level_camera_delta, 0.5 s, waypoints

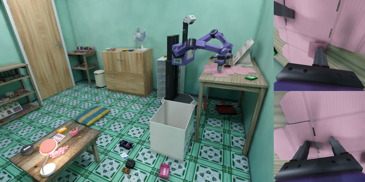R 836 516 1565, 0 100 0, 34 0 94, 70. L 989 499 1702, -14 91 -39, 31 42 85, 0. Base. Camera 950, -3 40 91, 100 7 0

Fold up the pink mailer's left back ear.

R500505499500500500501 L509464546512500495500 B500500500
